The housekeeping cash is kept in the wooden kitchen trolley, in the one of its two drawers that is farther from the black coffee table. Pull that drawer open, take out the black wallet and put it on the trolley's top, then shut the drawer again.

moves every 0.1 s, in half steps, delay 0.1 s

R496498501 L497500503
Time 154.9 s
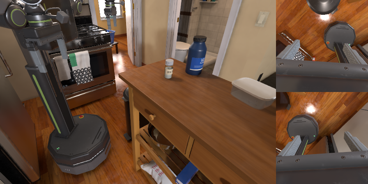C533 R422549376500600500480500402110e367450356 L451549542500600500479500402110e415441578

hold
R499498498499498498500
R503498495499496496500
R505498490501494496500
R507498488500492494500
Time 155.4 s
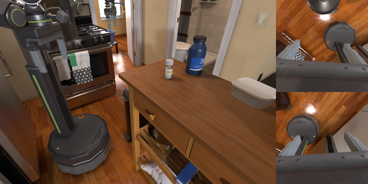C533 R423549375502600500482500402110e365452354 L451549542500600500479500402110e415441577

R510498483500492492500
R512500478499490490500
R518500474499488488500
R521502473498486486500
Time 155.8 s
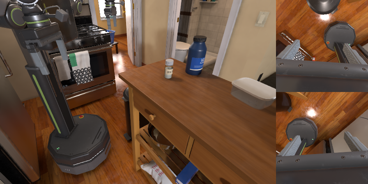C533 R426549370508600501489502401110e360462346 L451549542500600500479500402110e415441578

R525502470498486484500
R527506470498486484500
R528508467495488483500e485592463
R532510468495488483500e489602462
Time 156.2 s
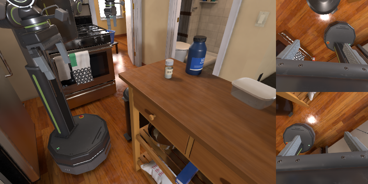C533 R433550363520598501500501400110e355481337 L451549542500600500479500402110e415441578

R535514469495490483500e497608468
R537516471493492483500
R541518476493492483500
R542522480496494485500
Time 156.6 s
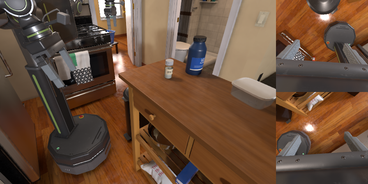C533 R441553357531595499507497400110e355499332 L451549542500600500479500402110e415441578

R546524485496494485500
R548524493494496487500
R548524499495498489500
R547526505497498490500
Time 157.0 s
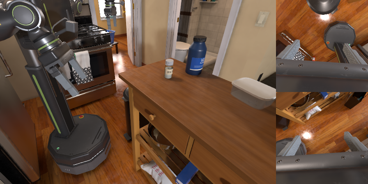C533 R453559353542591497511492401110e364531332 L451549542500600500479500402110e415441578

R545526510498498492500
R542524515498500494500
R541522520499500496500
R538520524
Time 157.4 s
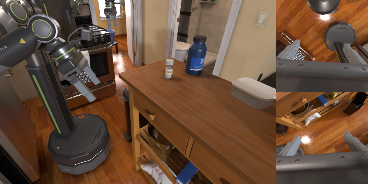C533 R463565355546589497511491401110e376551339 L451549542500600500479500402110e415441578

R535518527501498498500
R529514527
R524512524
R521508523500500500500
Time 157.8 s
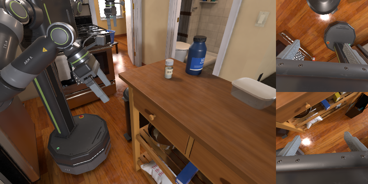C533 R470569360547588498512491401110e384560345 L451549542500600500479500402110e415441578

R516506520
R510504514
R505502509500498500500
hold
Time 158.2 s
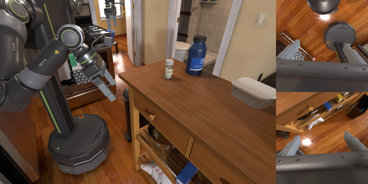C533 R474571364547588498513492401110e391566352 L451549542500600500479500402110e415441578

hold
hold
hold
R497498503
R495496504
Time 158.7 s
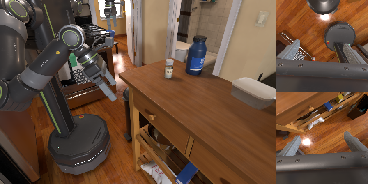C533 R474571365547588499513492401110e391566352 L451549542500600500479500402110e415441578

hold
hold
hold
R498502501 L499502502
R498512501e505514503 L499512502e505510495
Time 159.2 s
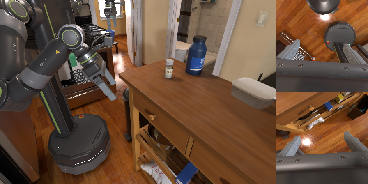C533 R474571365547588499513492401110e391565351 L451549542500600500479500402110e415441578

R499526502e505530503 L497526503e503526497
R499538502e505542505 L497540503e505536495
R498548501e502548506 L497550503e512540490
R498552501e500550506 L497552503e514540490
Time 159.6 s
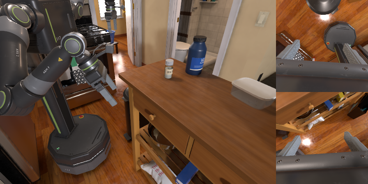C533 R474580365547588499513492401110e390574352 L451558542500600500479500402110e416449577

R499542502e504544505 L499542502e506538492
R499536502e505542503 L499538502e503538495
R498536501e505540503 L497538503e501540496
R498538501e504542501 L497540503e503540497
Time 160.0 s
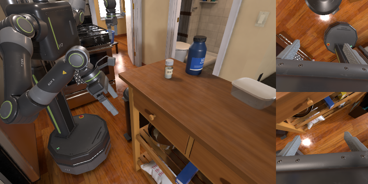C533 R474590365547588499513492401110e390583352 L451567542500600500479500402110e416458577

R498536501e505540503 L499538502e501540498
R499528502e508536500 L499530502e494540502
R499514502e510524497 L497516503e492528502
hold
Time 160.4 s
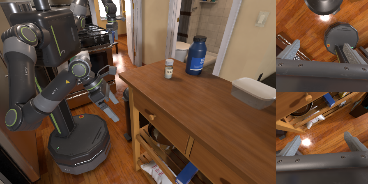C533 R474596365547588499513492401110e390590352 L451574542500600500479500402110e415465577

hold
hold
hold
R501502502500500500460
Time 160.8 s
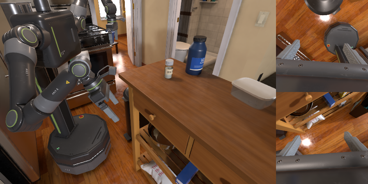C533 R474596365547588499513492401110e391590352 L451574542500600500479500402110e415466578

R507506504502496499460
R521512509503490497460
R542522515506482492500
R560530520509476489500
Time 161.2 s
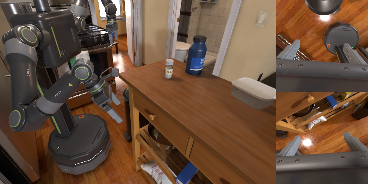C533 R479599366549587505521494402099e393593354 L451574542500600500479500402110e415466578

R567536523511472488460 L499500502
R569538524511470487461
R570538526511468487500
R570538526509470487500
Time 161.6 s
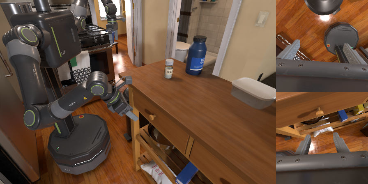C533 R493607371553582522539499408049e398596360 L451574542500600500479500402110e415466578

R566538527507476490500
R558538527506482492500
R547538526503490495500
R536536523
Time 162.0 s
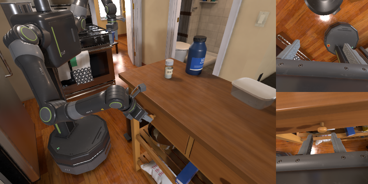C533 R508617377553577535555501416046e410598370 L451574542500600500479500402110e415466578

R524526518499500498500
R513518511
R505508505
R501502502
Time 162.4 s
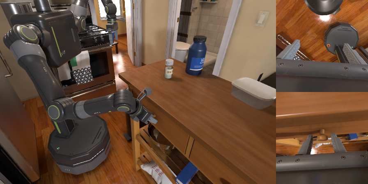C533 R512621380554577535555500416046e413599374 L451574542500600500479500402110e415466578

hold
R498498501500500500460
R498498501500500500460
R498498501500500500460
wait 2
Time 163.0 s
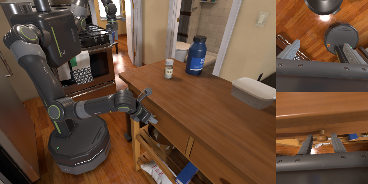C533 R512622380554577535555500416034e413599374 L451574542500600500479500402110e415466578

R498498501500500500466
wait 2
R496498501
R488498495
R476498488
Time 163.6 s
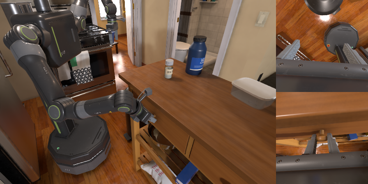C533 R512622380554577535555500416026e413599374 L451574542500600500479500402110e415466578

R455498473
R435498460
R419498450
R412498446
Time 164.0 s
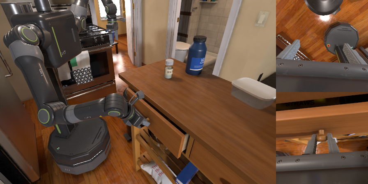C533 R502622373554576535554500416026e405600368 L451574542500600500479500402110e414466578

R407498443
R409498445
R412498446
R415498449
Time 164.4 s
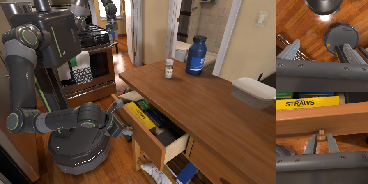C533 R481622359554576536554500416026e380595352 L451574542500600500479500402110e414466578

R430498460
R446498472
R463498481
R476498490
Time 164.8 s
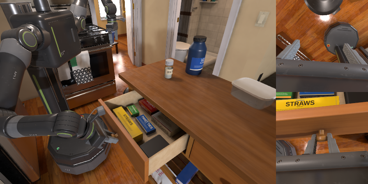C533 R469622351554576535554500416026e368588346 L451574542500600500479500402110e415466578

R487498498
hold
hold
R499498502
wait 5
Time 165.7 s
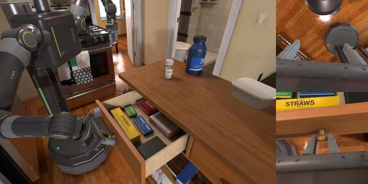C533 R468622350554577535554500416026e367587345 L451574542500600500479500402110e415466578

hold
hold
R499498502500500500518
hold
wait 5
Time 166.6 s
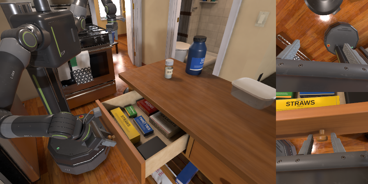C533 R468622350554577535554501416044e367587345 L451574542500600500479500402110e415466578

R498490501
R492476500
R490454495499500502500
R493430490497500505500
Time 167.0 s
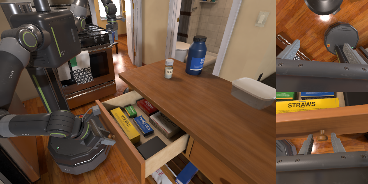C533 R467617350553577535554501416044e366583343 L451574542500600500479500402110e415466578

R509416487493500510500
R531416485487500520500
R556432484482500526500
R577452484481500528500
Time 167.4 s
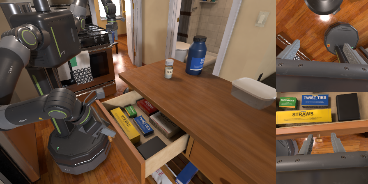C533 R473600346542586528554500416044e382577340 L451574542500600501479500402110e415466578

R588472487481500528500
R593490492482500526500
R592500495482500526500
R586502494482500524500
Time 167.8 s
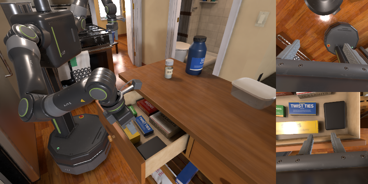C533 R493597343524596517554501416044e417574354 L451574542500600501479501402110e415466578

R568502497485498519500
R546502499489498513500
R523502500
hold
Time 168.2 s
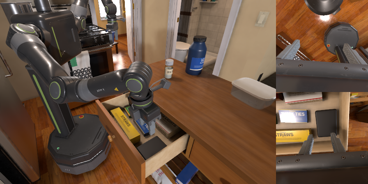C533 R505597342513599510555501416044e432565363 L451574542500600500479500402110e414466578

R498500501498500501500
R498500501
hold
hold
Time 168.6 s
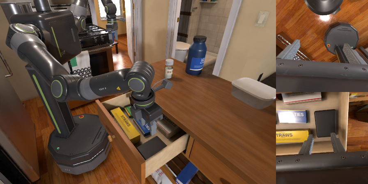C533 R505597342513599509555501416044e433565364 L451574542500600500479500402110e415466578

R507502504
R521504509
R526522511499500498500
R519550509
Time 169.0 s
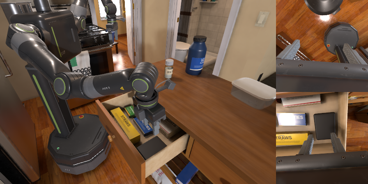C533 R508598343513599509555500416044e435564365 L451574542500600500479500402110e415466578

R507572504
R500582500
R498580501
R497566503
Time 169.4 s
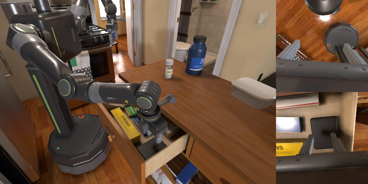C533 R510617344513599509555500416044e436568369 L451574542500600500479500402110e415466578

R497544503
R497528503
R495512504
R491508507
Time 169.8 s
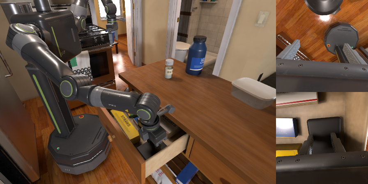C533 R510623344514599509555500416043e436569370 L451574542500600500479500402110e415466578

R490506509
R489506512500500500540
R492500509500500500540
R495490504500500500540
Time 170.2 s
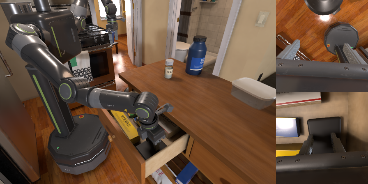C533 R509623346513599509555500417044e434572370 L451574542500600500479500402110e415466578

R499484498500500500540
R504480493500500500536
R504484493
R499492498
